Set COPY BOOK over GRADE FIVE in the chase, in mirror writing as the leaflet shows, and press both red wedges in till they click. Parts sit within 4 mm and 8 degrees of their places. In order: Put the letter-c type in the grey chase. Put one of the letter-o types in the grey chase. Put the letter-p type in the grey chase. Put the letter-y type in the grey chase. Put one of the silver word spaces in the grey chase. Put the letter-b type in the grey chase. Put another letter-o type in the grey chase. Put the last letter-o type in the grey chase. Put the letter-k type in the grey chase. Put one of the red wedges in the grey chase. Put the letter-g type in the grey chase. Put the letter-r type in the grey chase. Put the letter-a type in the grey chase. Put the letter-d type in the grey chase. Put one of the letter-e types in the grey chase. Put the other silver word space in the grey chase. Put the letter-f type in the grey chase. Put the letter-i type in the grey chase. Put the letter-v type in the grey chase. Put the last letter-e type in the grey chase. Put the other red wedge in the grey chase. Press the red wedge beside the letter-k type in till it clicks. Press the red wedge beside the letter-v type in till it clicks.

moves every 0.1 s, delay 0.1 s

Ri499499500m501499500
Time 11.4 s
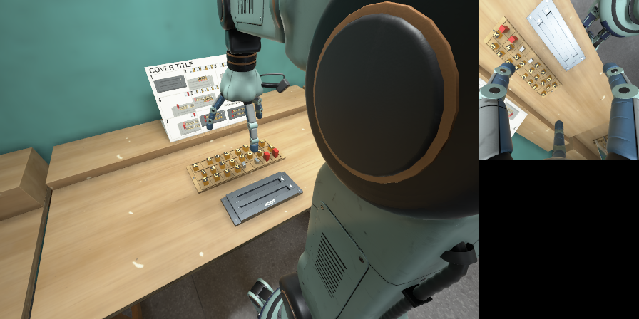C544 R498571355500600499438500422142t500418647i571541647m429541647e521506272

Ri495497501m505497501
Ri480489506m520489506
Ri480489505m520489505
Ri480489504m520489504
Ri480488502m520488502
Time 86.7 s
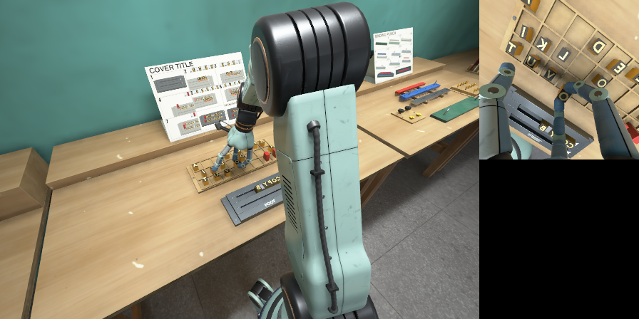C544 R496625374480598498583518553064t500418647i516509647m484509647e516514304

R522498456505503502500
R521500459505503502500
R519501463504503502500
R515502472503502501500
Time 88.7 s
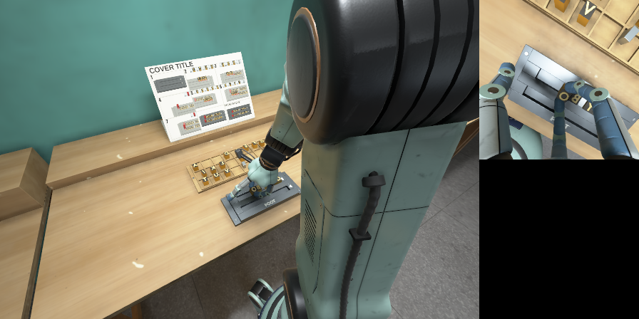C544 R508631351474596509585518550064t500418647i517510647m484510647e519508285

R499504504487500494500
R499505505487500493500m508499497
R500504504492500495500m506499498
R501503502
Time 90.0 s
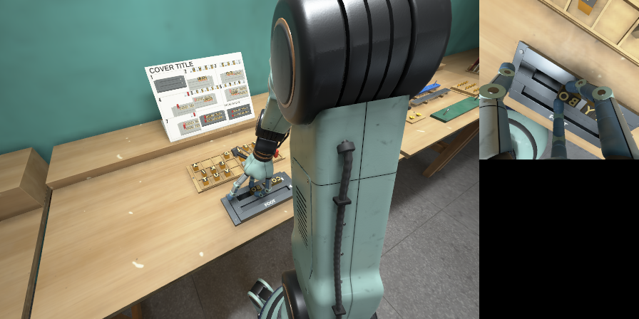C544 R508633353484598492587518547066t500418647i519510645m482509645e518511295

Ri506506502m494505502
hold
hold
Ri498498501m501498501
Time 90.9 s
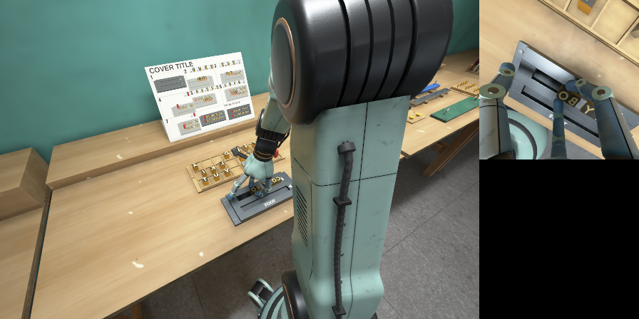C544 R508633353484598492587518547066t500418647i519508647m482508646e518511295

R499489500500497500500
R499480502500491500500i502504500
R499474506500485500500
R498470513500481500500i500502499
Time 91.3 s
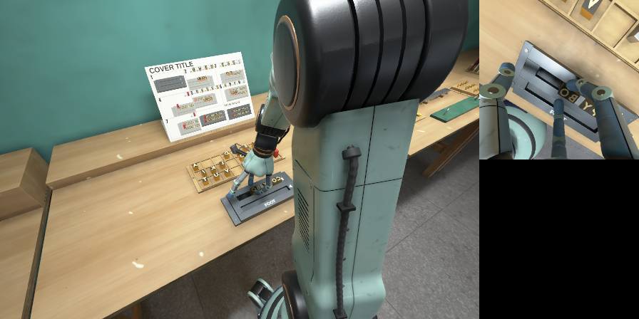C544 R507626353484598491582518555071t500418647i521511647m479511647e518510291

R496470519499478500500
R494474525499475500500m500501500
R493479530500473500500
R492484533500472500500
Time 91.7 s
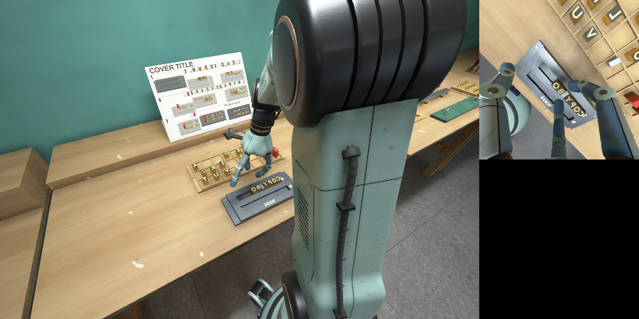C544 R506615361487598486562519576071t500418647i521512647m479512647e518510294

R492488535500471499500
R492495537500471499500
R492500537500471500500
R492506537500471500500
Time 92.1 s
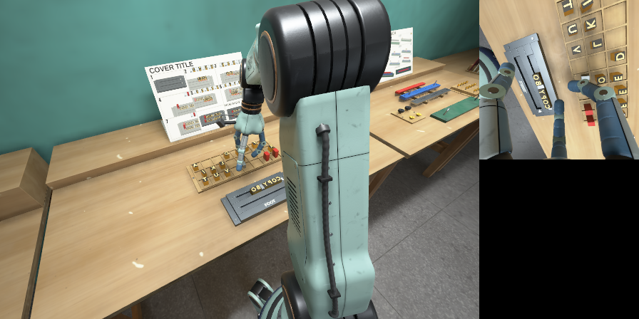C544 R503610375495598482525519595071t500418647i521512646m479512647e516516307

R493511536501472500500
R494519533501473500500
R495524528501475500500
R496527520501478500500
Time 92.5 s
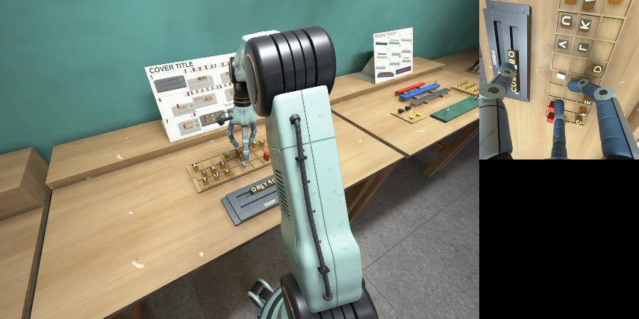C544 R500615391503598481484519597071t500418647i521512646m479512647e513525322

R498526512501481500500
R500520505501486500500
R501514501500491500500
R501508500
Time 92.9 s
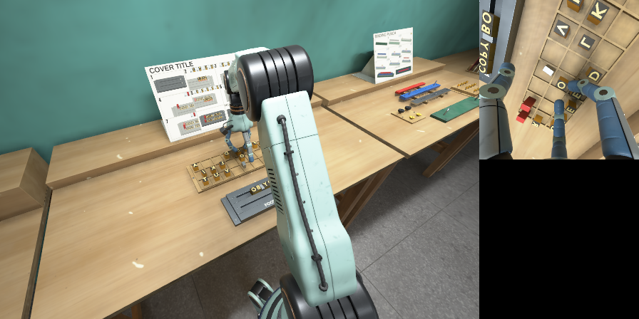C544 R499625397508598483457519588071t500418647i521512646m479512647e510531328

R501505499
hold
R500501499
hold
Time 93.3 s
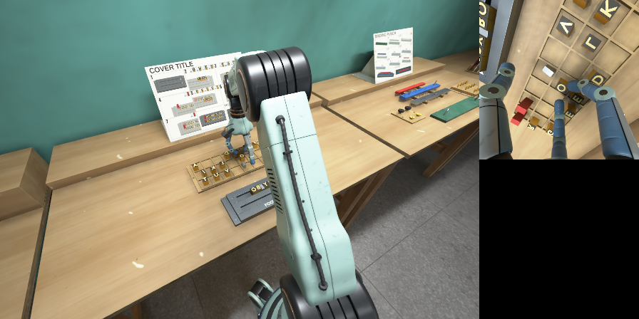C544 R500628397508598483454519587071t500418647i521512646m479512647e510532329

hold
R501505499501499500500
R502510497
R502511496500499499500
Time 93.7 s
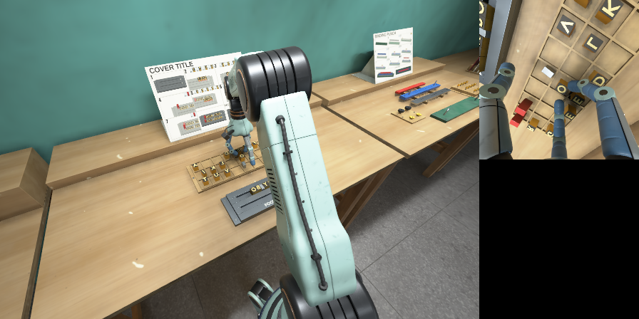C544 R500630396509598484453518586071t500418647i521512646m479512647e510531329

R501509497
R501507498500500500500
R501504498
hold
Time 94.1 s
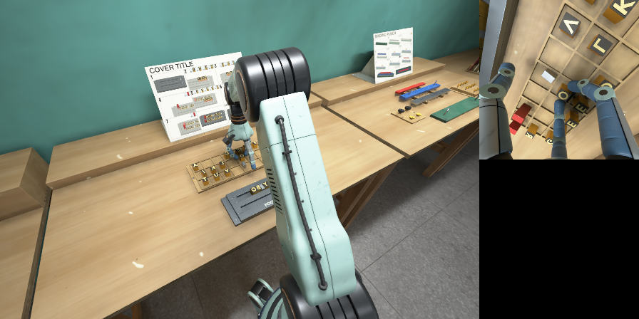C544 R501633395509598483453519586071t500418647i521512646m479512647e510532329

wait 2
Ri496498501m504498501
hold
Rm504497500
Ri495497500m506496499
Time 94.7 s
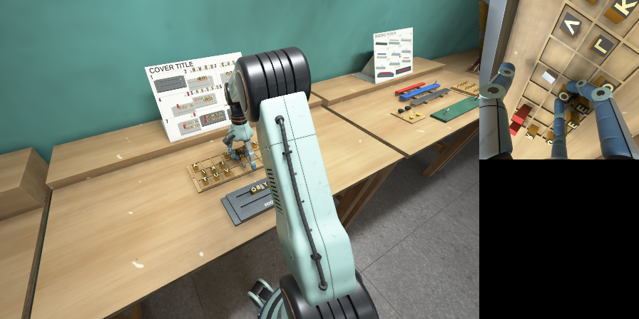C544 R501633395509598484453519586067t500418647i518511647m482511648e510532329

Ri495497499
hold
Ri495497498m504498498
Ri493497497m506498497
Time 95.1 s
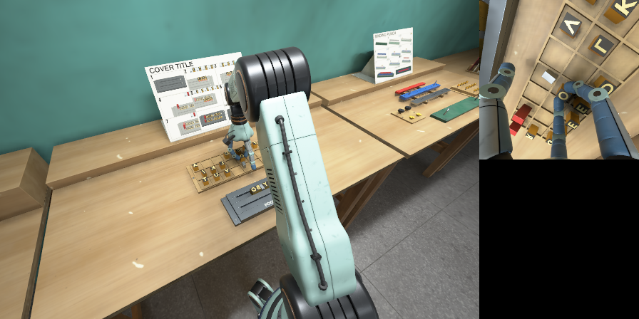C544 R501633395509598484453519586063t500418647i516509647m485508648e510532329

Ri492497497
Ri491498497m508499497
Ri491499497m509500497
Ri490500496m510501496
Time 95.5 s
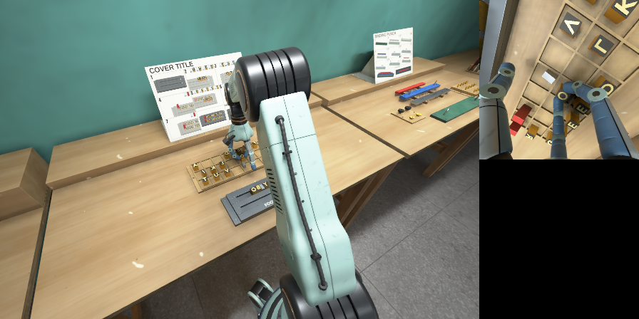C544 R501633395509598483453519586061t500418647i515507647m485507647e510532329

R500499500
R502493501
R505488503501500500500
R516490507502500501500
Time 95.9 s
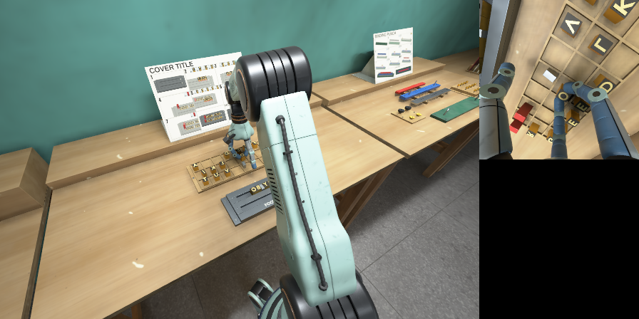C544 R502631395509598484453518586062t500418647i515508647m485509647e511531328

R525497510
R523504510501500501500
R515509507
R507508503501500500500
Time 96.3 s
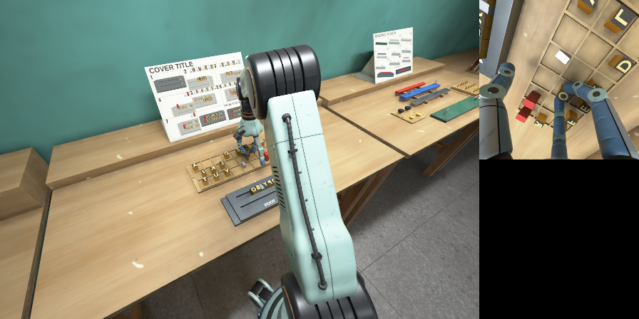C544 R510632399507599486453516587062t500418647i515508647m485509647e514532330

R502505501
R500503500
R500503500
hold
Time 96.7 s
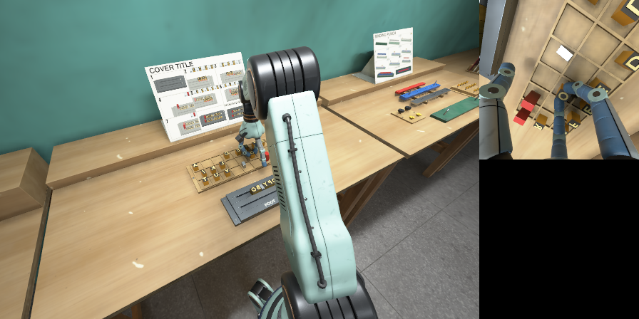C544 R511633399508599486453516587061t500418647i515508647m485509647e514532331

hold
Ri504502499m496502499
hold
hold
Ri504503500m496503500
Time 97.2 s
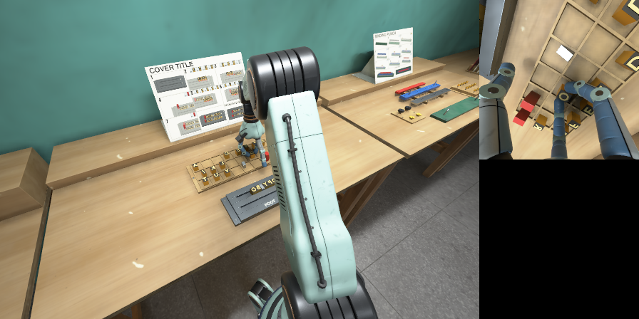C544 R511633399508599486453516587065t500418647i517509646m483510646e514532331

Ri504503501m496503501
Rm497502501
hold
hold
hold
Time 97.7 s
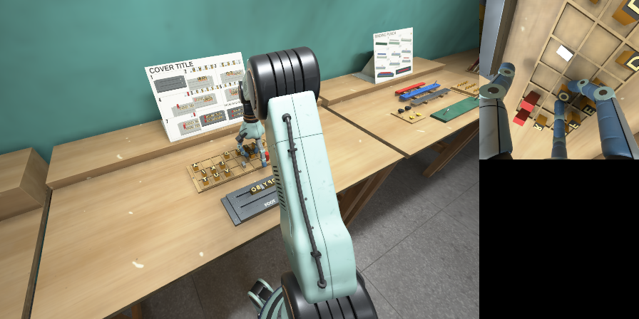C544 R511633399508599486453516587072t500418647i521512647m479513647e514532331

R500497500500501500500
R500492500500503500500
R500487500500509500500
R499483499499515500500
R499478500499519500500
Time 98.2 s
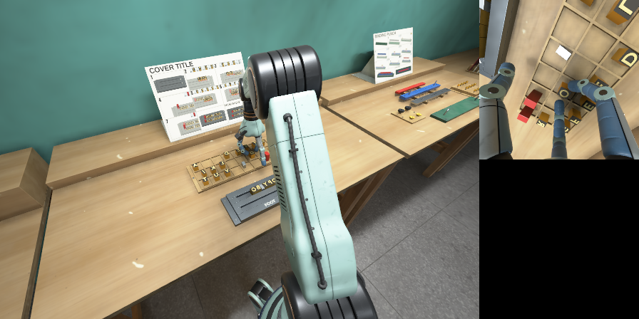C544 R511629399506599486461516591072t500418647i521512647m479513647e515531330

R500475500499522500500
R501475500500525500500
R501477500500527500500
R501482501499527501500
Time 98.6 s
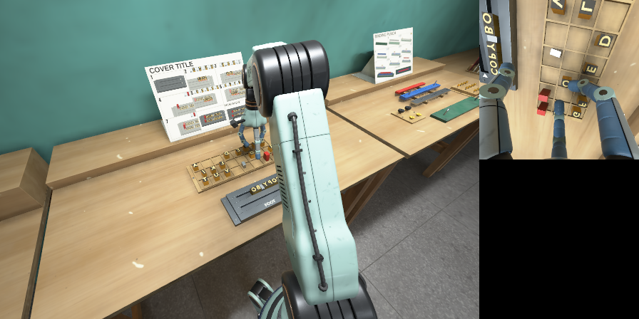C544 R511620399502599484490516598072t500418647i521512647m479513647e516529328

R502487502499528501500
R502493502499529501500
R502499502499529501500
R501506502499529500500
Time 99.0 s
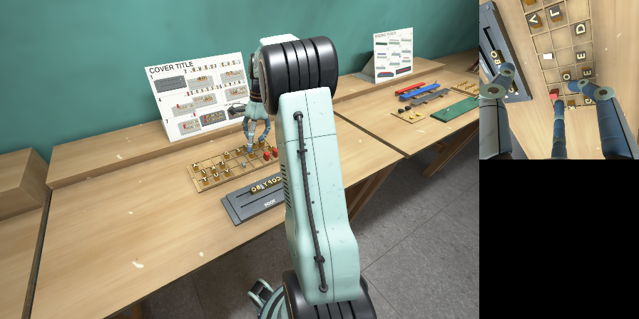C544 R511614400494598484531517593072t500418647i521512647m479513647e518528327

R501512501499528500500
R500517501500527501500
R499519501500525501500
R498520500500522501500
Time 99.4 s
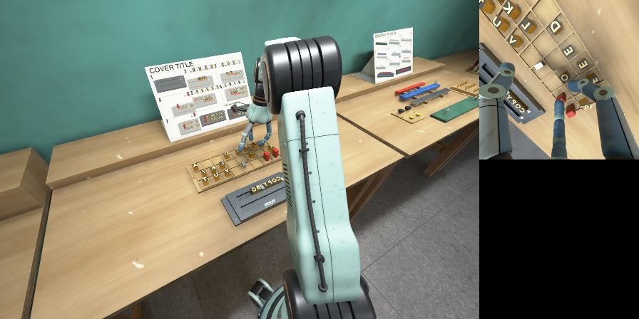C544 R511620401487598487570518569072t500418647i521512647m479513647e520528328

R498518500500519500500
R499512500500514500500
R499509500500509500500
R499506500
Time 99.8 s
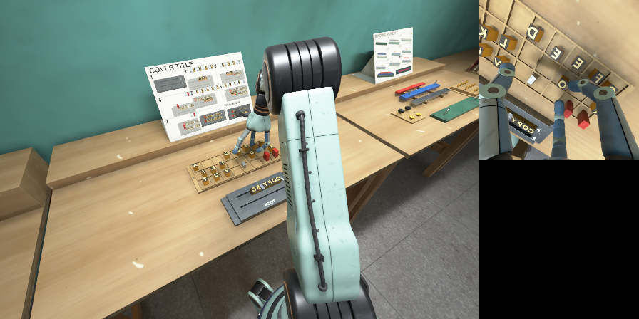C544 R510626401484598490584519550072t500418647i521512647m479513647e520528328

R498504500
hold
hold
hold
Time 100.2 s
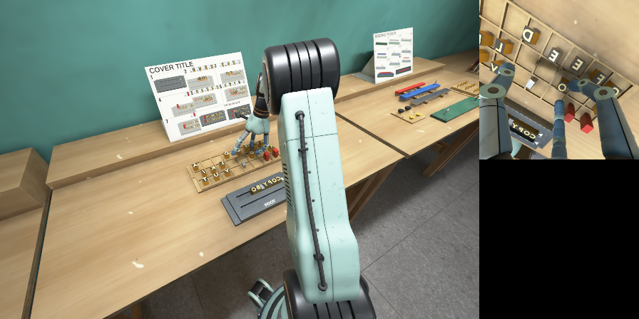C544 R510628401484598491586519547072t500418647i521512647m479513647e520528328

R498506500500499501500
R495511500500497501500
R494512500
R496509499
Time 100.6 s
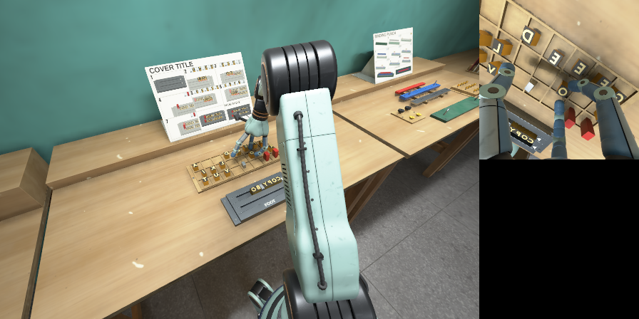C544 R508632401483598490585520550072t500418647i521512647m479513647e519530330

R498506498
R499504499
hold
hold
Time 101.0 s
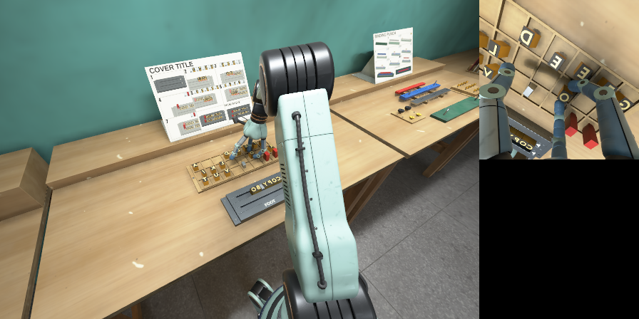C544 R507633400483598490585520550072t500418647i521512647m479513647e519530330

hold
Ri496497500m504497500
Ri497498501
hold
Rm504497499
Rm503498500
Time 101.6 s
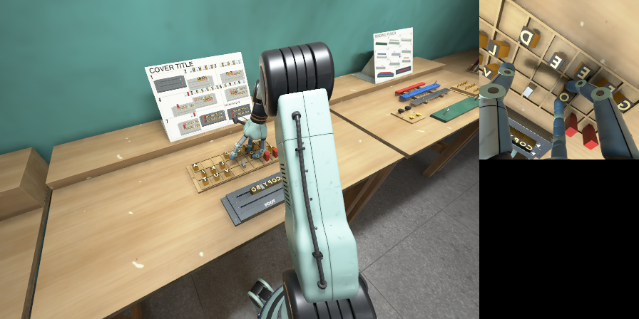C544 R508633400483598490585520550067t500418647i519511648m482510647e519530330

hold
Ri499499500m504498500
Ri498499500m506498499
Rm507498498
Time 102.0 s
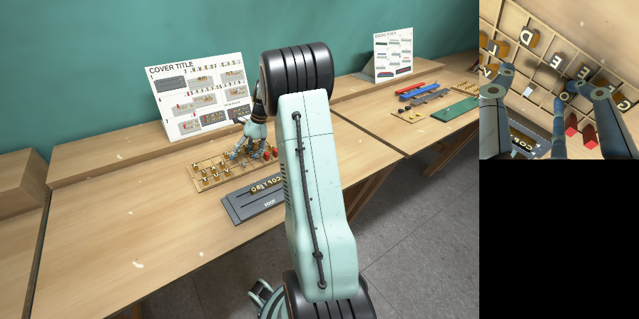C544 R508633400483598490585520550066t500418647i519511648m484509647e519530330

hold
Rm505500497
Rm503502498
R500499499m501503499
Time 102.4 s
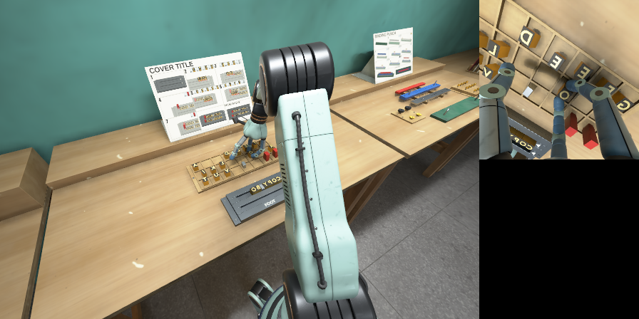C544 R508633400483598490585520550064t500418647i520510649m486508646e519530330

R500491497501499500500m500503499
R499483492
R498481476502499501500
R497483460504499502500m500497501
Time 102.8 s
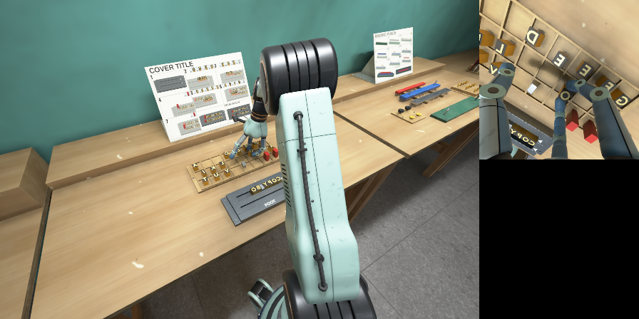C544 R507630399483598491584519550066t500418647i520510649m485511646e519528327

R496487449504499502500m501494500
R496492446504499502500m501493500
R496496444504498502500m502494500
R495499444504498503500m501499500
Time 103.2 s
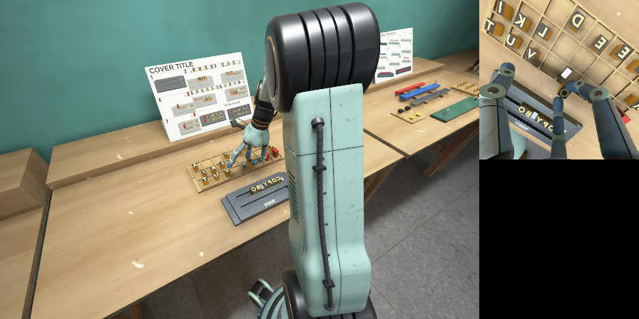C544 R506624376480598498583518553063t500418647i518510648m485505646e518513302

R495501446504499503500m500503500
R496501450503499502500m500504500
R497502461502499501500
R498504475501499501500m500502500
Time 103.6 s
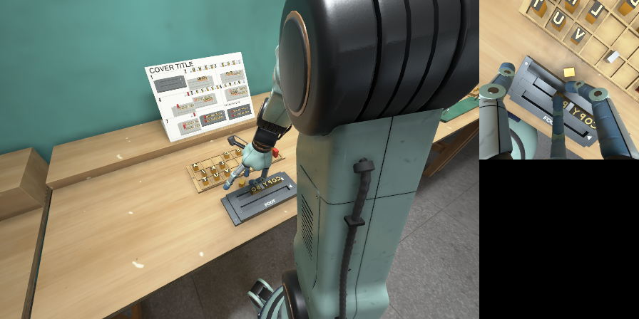C544 R504624356477597504581517556063t500418647i517510648m485507647e519508286

R499504488
R500503497
R500502500
hold
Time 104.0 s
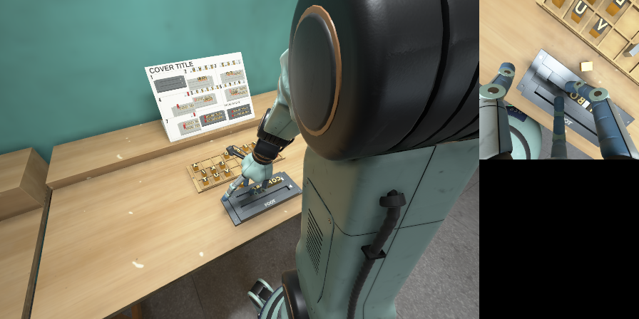C544 R503626349476597505580517557063t500418647i517510648m485508647e519507281

hold
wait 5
Rt500501499i503502499m496502499
Rt500508502
Rt500515504m496502500
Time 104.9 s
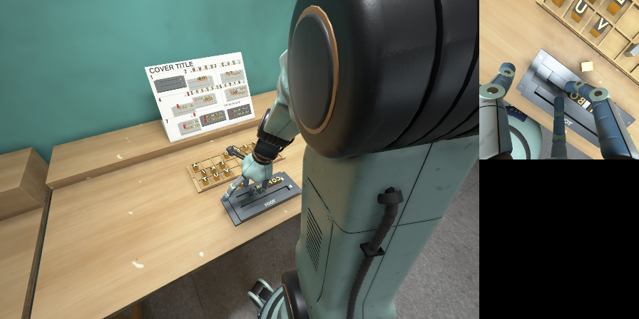C544 R503626349476597504580518557064t500419646i518510647m484509646e519507281

Rt500516504i503502499m495503501
Rt500517503
Rt500517502
Rt500517501
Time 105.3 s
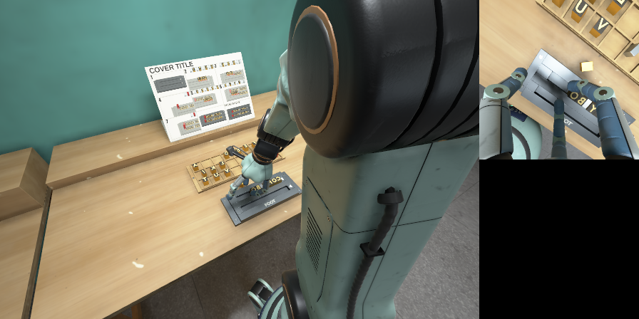C544 R503626349476597504580518557056t500441651i521512646m479512647e519507281

Rt500517500
Rt500517499
Rt500516498
Rt500516497
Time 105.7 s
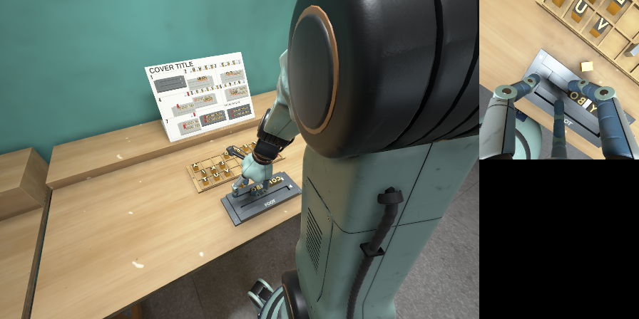C544 R503626349476597504580518557043t500462651i521512646m479512647e519507281

Rt500516496
Rt500516495
R500500501500499500500t500515494
R500500502499498501500t500515493
